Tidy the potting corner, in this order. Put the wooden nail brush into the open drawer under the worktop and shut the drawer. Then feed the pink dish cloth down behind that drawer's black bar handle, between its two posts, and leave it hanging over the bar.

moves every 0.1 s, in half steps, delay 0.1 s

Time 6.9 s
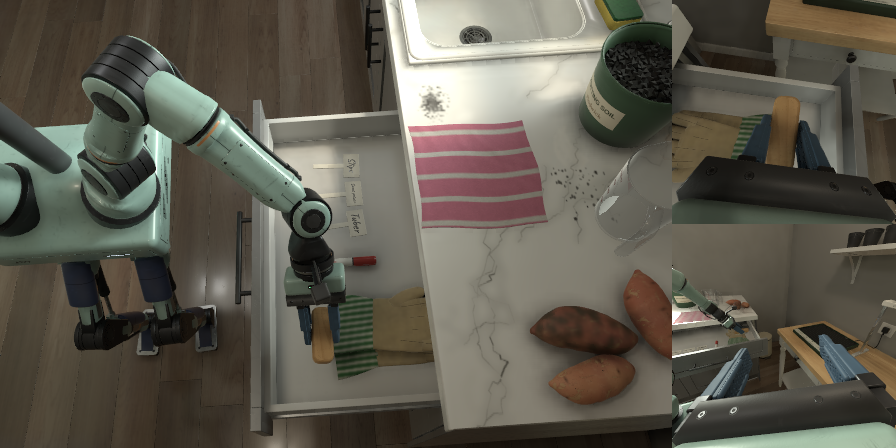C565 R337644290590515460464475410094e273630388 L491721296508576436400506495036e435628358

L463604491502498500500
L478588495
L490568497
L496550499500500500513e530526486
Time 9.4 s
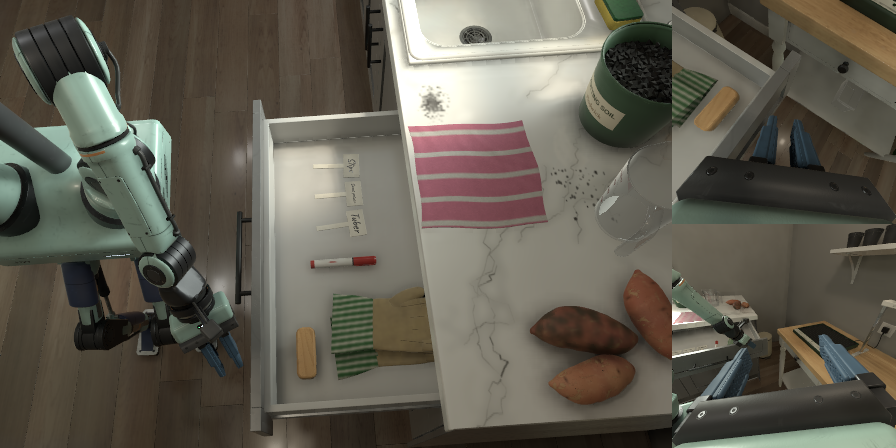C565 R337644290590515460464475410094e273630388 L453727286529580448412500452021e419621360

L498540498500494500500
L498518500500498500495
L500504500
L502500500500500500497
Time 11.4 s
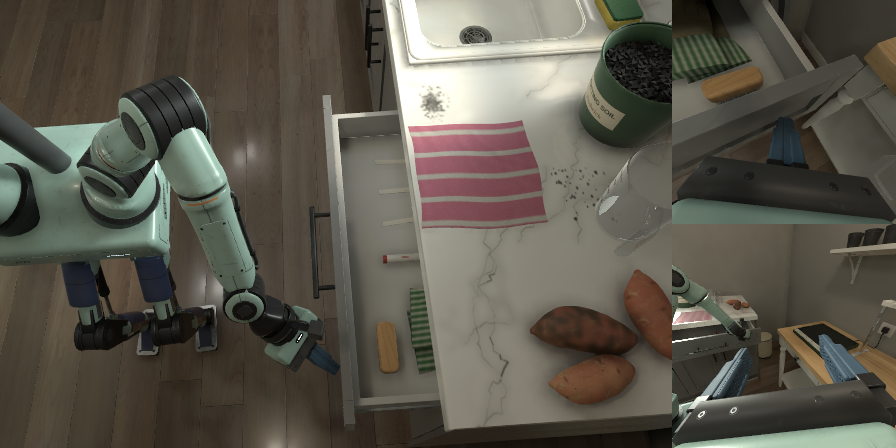C565 R337644290590515460464475410094e273630388 L497738287558574465447500415000e445637350

L628506508495476489500e550548490
L628506508497476490500e546550486
L624504508497476492500e542552485
L614504507497478492500
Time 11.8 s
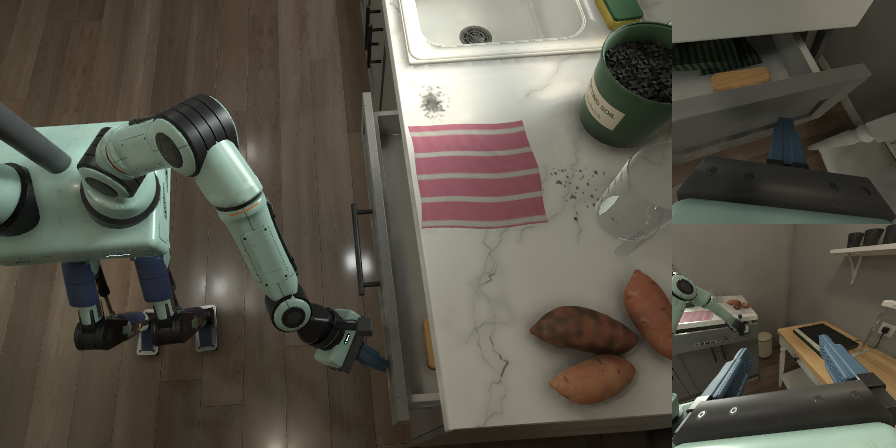C565 R337644290590515460464475410094e273630388 L522739288568569473463500407000e454645348

L592504506497484494500
L572502505499490496500
L554500503
L544500502
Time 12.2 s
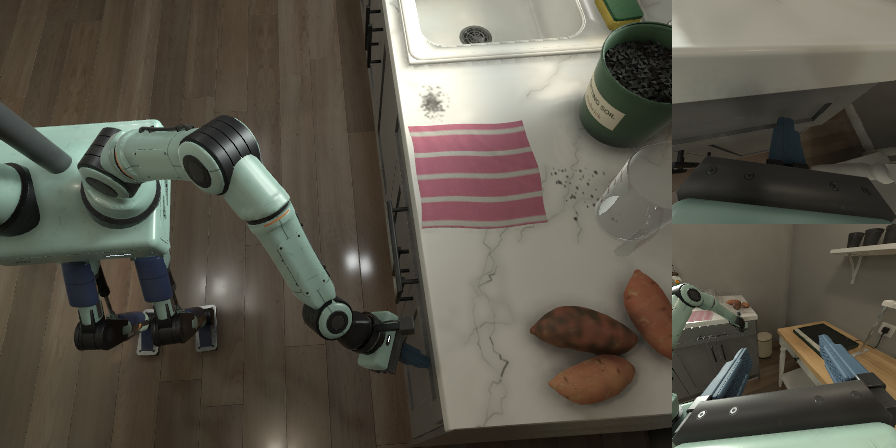C565 R337644290590515460464475410094e273630388 L539739290573566480473500404000e460653346

L528500500
hold
hold
hold
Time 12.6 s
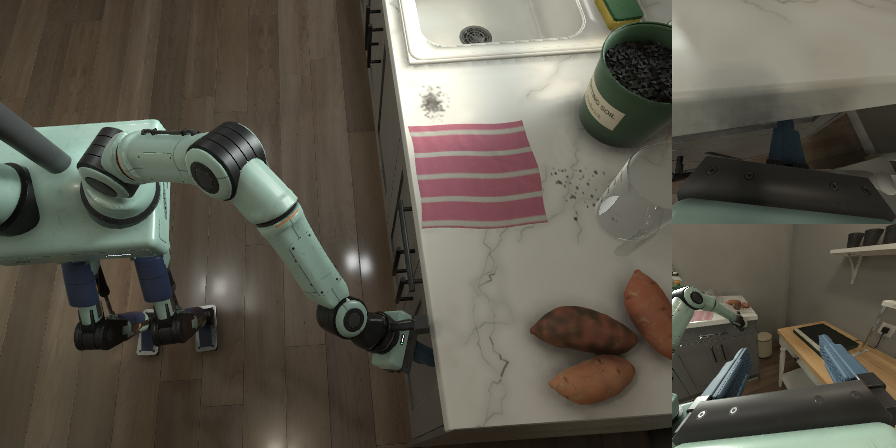C565 R337644290590515460464475410094e273630388 L544739290573566480474500404000e461656346

hold
L485490504
L458480513
L423466522
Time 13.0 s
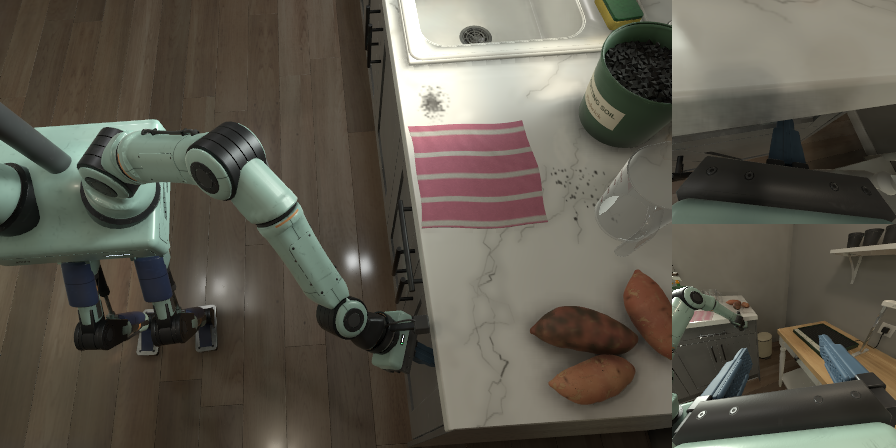C565 R337644290590515460464475410094e273630388 L544739290573566481474500403000e461655346

L405452532500502500508
L419436546502514502500
L444428557503526506504
L470428559503532508500
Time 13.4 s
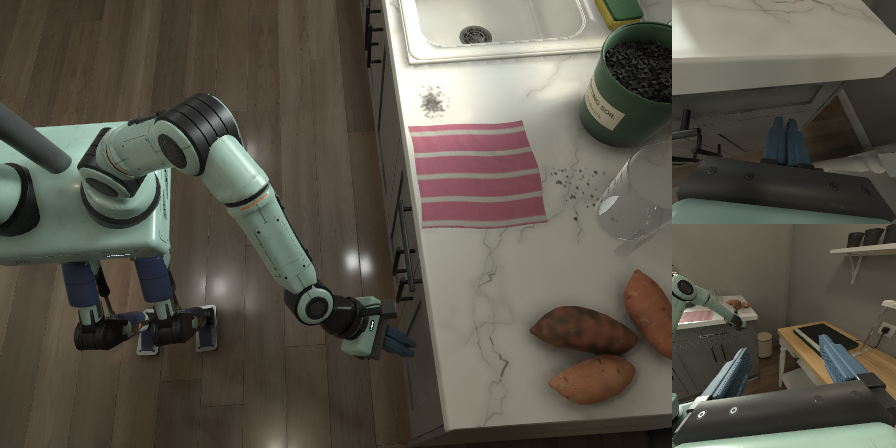C565 R337644290590515460464475410094e273630388 L530731295572566479471500404006e451642350

L483436554503530508500
L490444549505526507505
L497452540503522504500
L500460532502518502500
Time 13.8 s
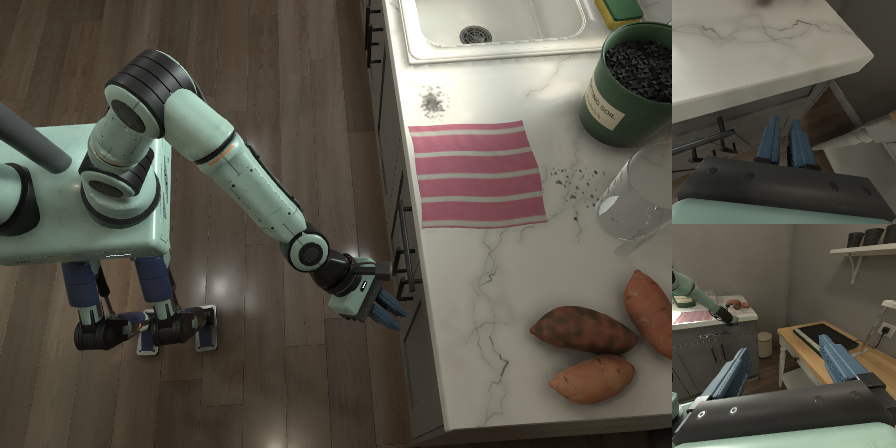C565 R337644290590515460464475410094e273630388 L525719305565569468455501411015e440631357

L498470528501514504500
L496476528503512504500
L498478528503510504500
L499478526501510504500
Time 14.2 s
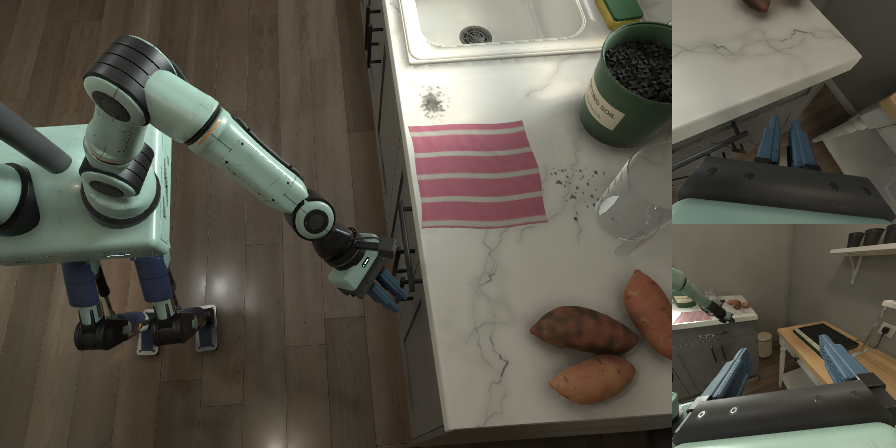C565 R337644290590515460464475410094e273630388 L525713311560571462446501416015e435628359

L501478526502512502500
L501470536501516504505
L502458563503524506500e488490519
L507450590503526506509
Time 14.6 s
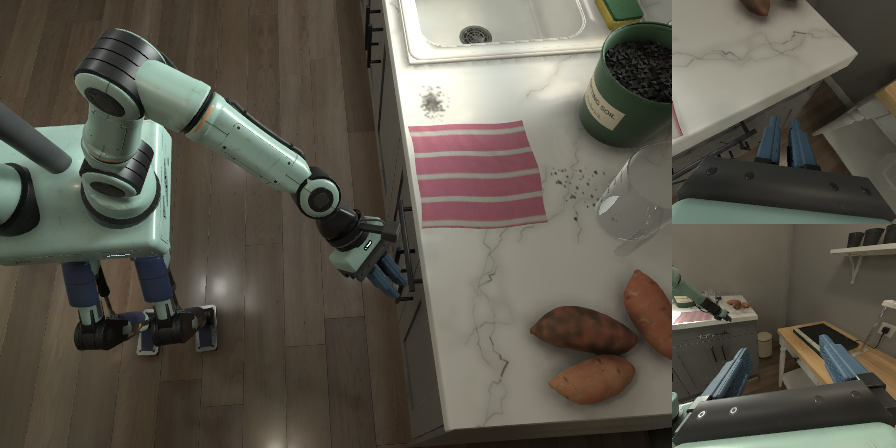C565 R337644290590515460464475410094e273630388 L525709316555572459440501420017e432626360

L510450610
L518460625502508502504
L522474626502500502500
L526484624502498502505
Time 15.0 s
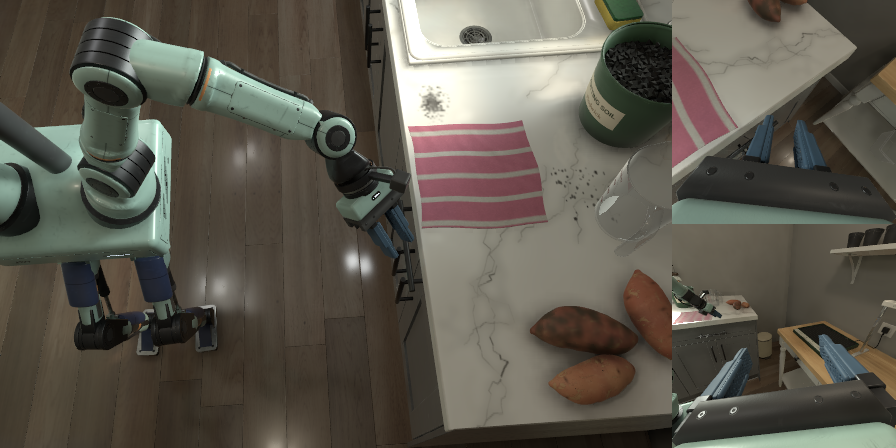C565 R337644290590515460464475410094e273630388 L526700334548575454431500428030e430625364

L528492627
L528494627502498500504
L528494627502498500500
L528494627502498500505
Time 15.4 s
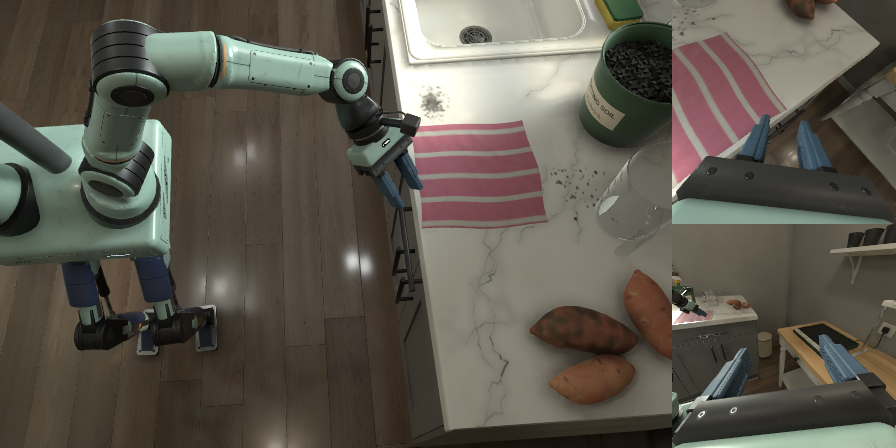C565 R337644290590515460464475410094e273630388 L531698356548575455432500427039e435627364

L528496627
L526496624500498502504
L525496620
L523496606502498500500
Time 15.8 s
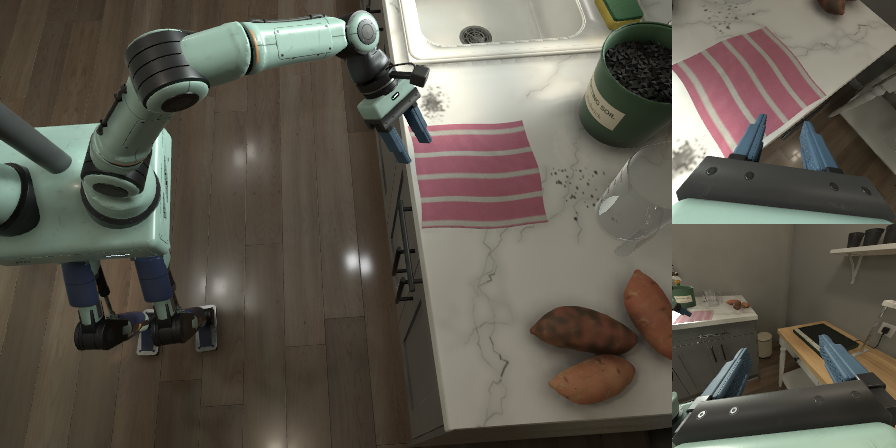C565 R337644290590515460464475410094e273630388 L536697379548576456432500426048e446633367

L519498585
L513498556
L506500529
L503500510500500500503
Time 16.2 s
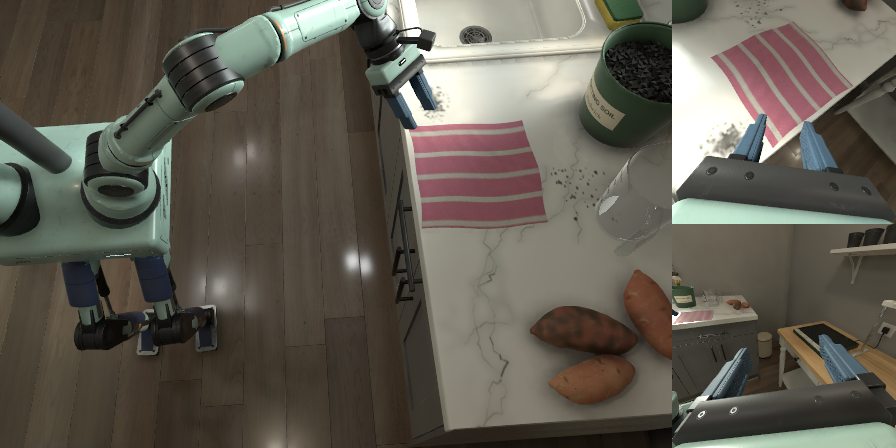C565 R337644290590515460464475410094e273630388 L539696395548577457433500426048e454640373

hold
hold
hold
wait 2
L512520487
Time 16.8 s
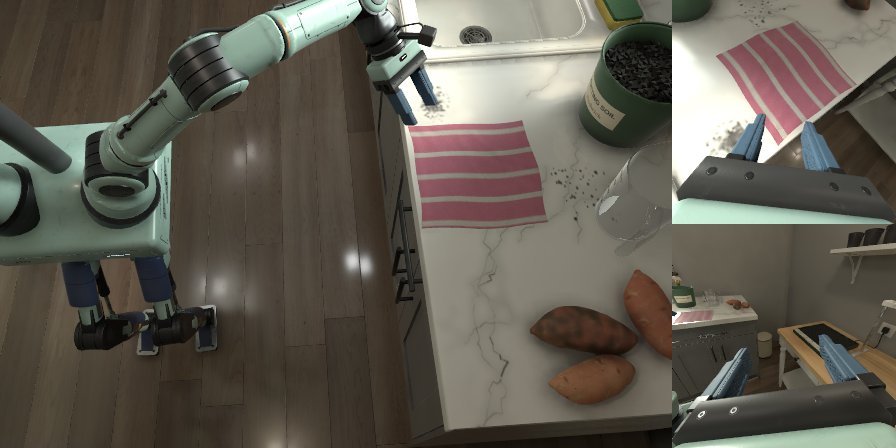C565 R337644290590515460464475410094e273630388 L539696397548577457433500426051e455641373

L523542479
L528558471
L525558475
L518550482
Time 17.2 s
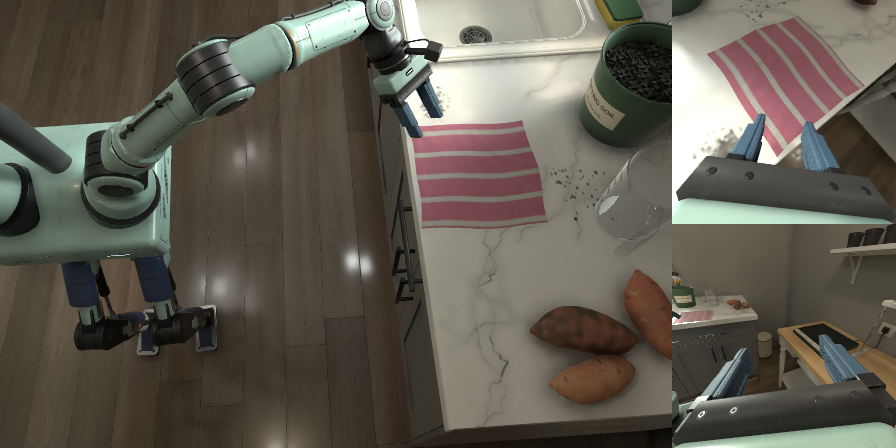C565 R337644290590515460464475410094e273630388 L543703393547577457433500426051e457643373

L509538493
L502524498
hold
L500504500500500500497
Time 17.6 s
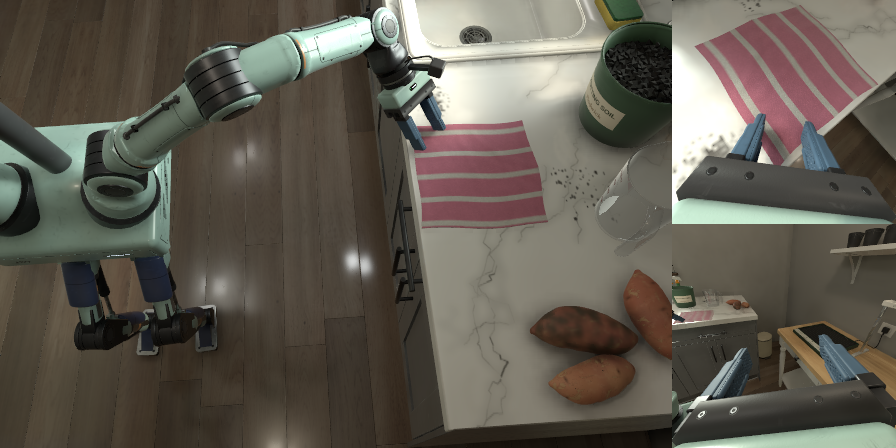C565 R337644290590515460464475410094e273630388 L545709391548577457433500426051e460646372

L500504500500500500496
L500504500500500502509
hold
hold
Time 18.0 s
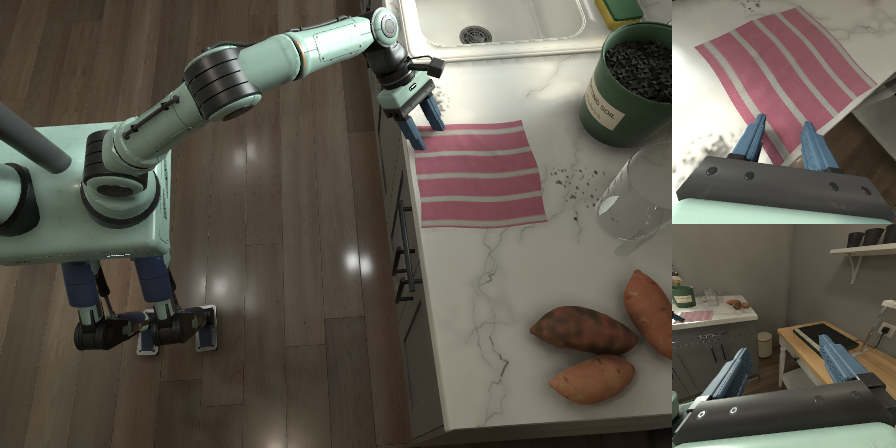C565 R337644290590515460464475410094e273630388 L545709391548576457433500426050e460646372

hold
L500504500500500500492
L500506500500500500490
L500506500500500500493
hold
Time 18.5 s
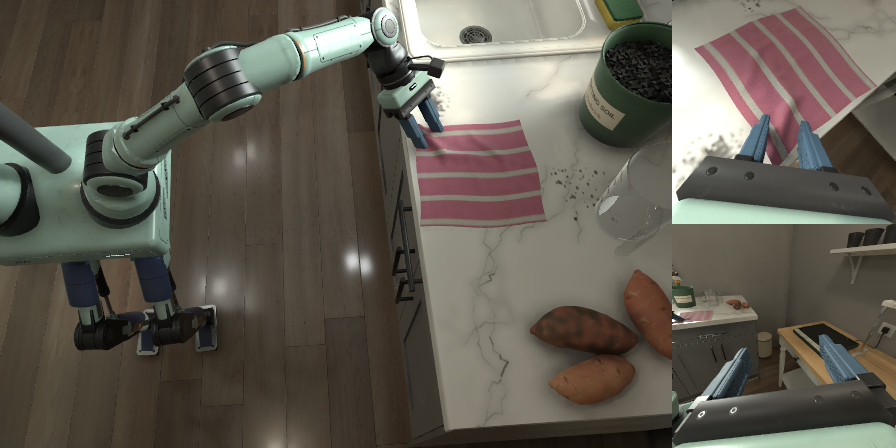C565 R337644290590515460464475410094e273630388 L545709391548576457433500426040e460646372

hold
L500506500500500502493
hold
L502506500500498502493
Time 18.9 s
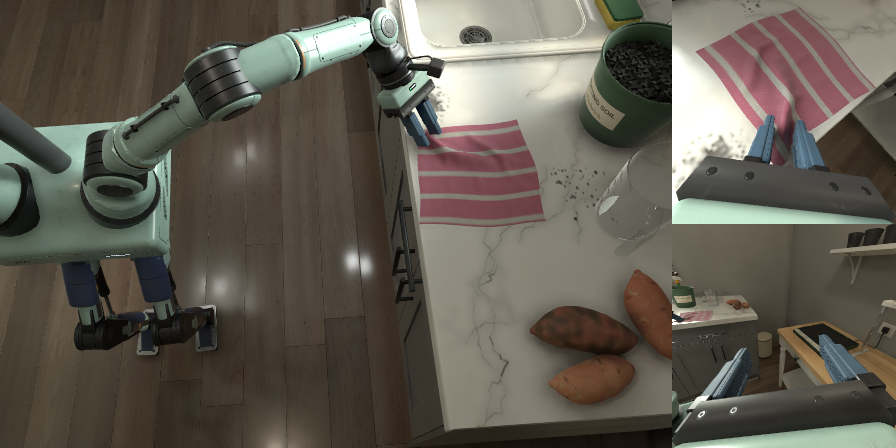C565 R337644290590515460464475410094e273630388 L545709391548576456433500426028e460646372

hold
L500504500502500500500
hold
hold
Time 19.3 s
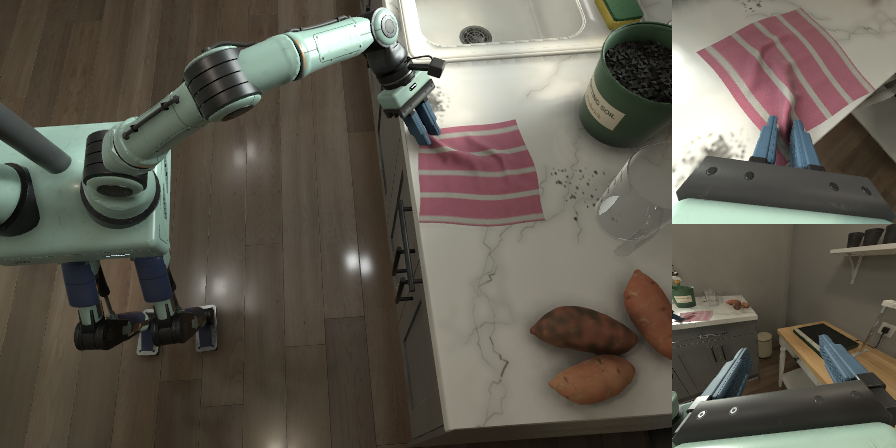C565 R337644290590515460464475410094e273630388 L545709391548576457433500426021e460646372

hold
L500504500500500502493
hold
hold
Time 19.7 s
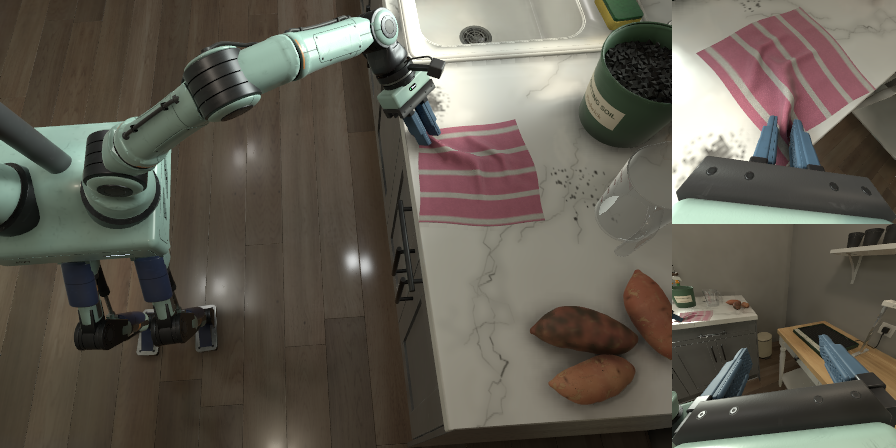C565 R337644290590515460464475410094e273630388 L545709391548577457433500426014e460646372

hold
L500504500500500500494
hold
hold
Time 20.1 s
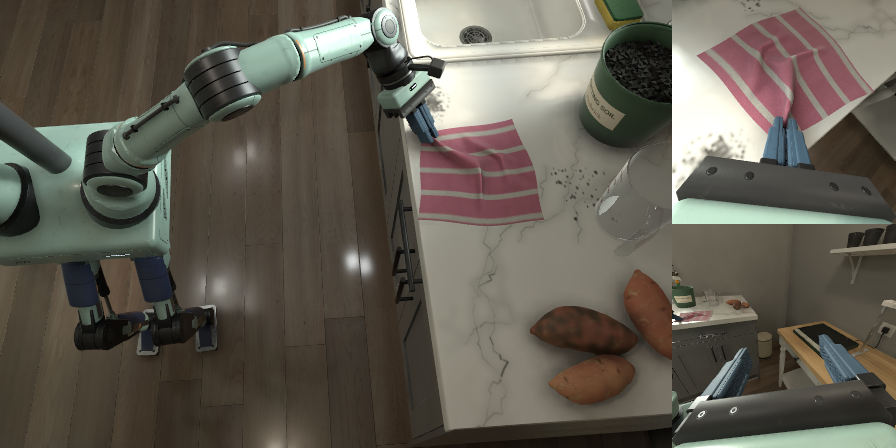C565 R337644290590515460464475410094e273630388 L545709391548577457433500426007e460646372

hold
L500504500500500500495
hold
hold
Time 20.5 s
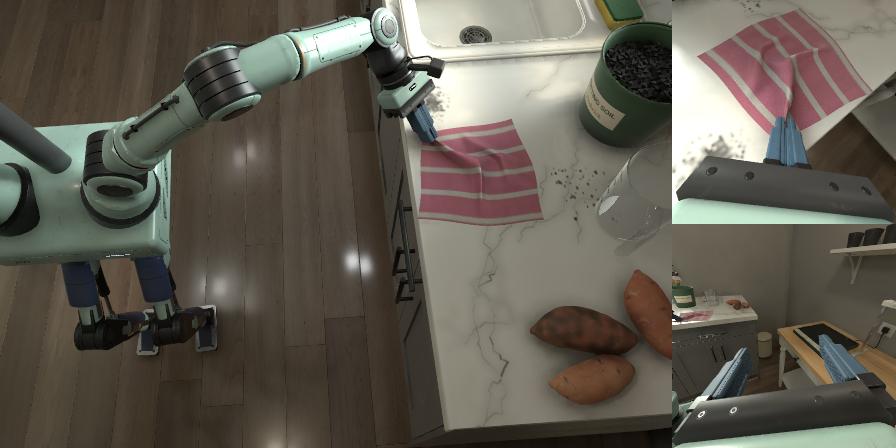C565 R337644290590515460464475410094e273630388 L545709391548576457433500426002e460646372

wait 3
L495476495499500504500
L489446491497500506500
L482410484495500505500
L477390479493500507500
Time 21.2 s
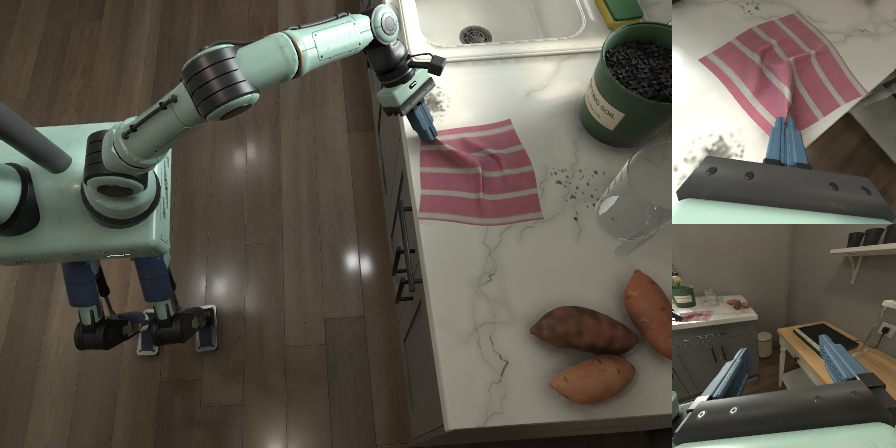C565 R337644290590515460464475410094e273630388 L544706391547577456433499426002e458644372

L473380474495502505500
L473378474
L471378474498504500500
L471378472
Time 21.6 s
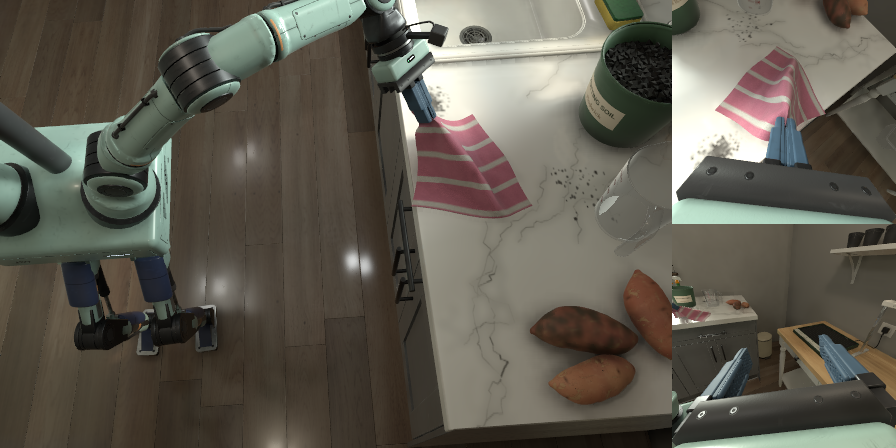C565 R337644290590515460464475410094e273630388 L540685387544577454433495426002e452638371

L468380470500504500500
L467386461500504500500
L462406451500512500500
L459430440500520498500
